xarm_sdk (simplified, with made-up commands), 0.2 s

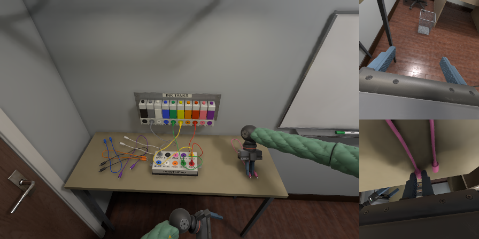R 662 -343 875, -61 -4 -79, 7 -100 0, 12. L 403 -169 812, 0 -87 -50, -100 0 0, 99. Base. Camera 146 0 1673, 76 4 -65, 4 -100 0
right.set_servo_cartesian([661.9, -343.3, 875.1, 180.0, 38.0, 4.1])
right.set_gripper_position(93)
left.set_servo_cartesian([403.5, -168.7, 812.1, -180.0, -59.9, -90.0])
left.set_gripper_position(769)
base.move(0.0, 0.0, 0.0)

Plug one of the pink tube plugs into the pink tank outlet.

right.set_servo_cartesian([663.7, -340.5, 903.3, 179.4, 38.1, 9.3])
right.set_gripper_position(0)
left.set_servo_cartesian([403.4, -168.7, 812.3, -179.9, -59.9, -90.0])
base.move(0.1, 0.0, 0.0)
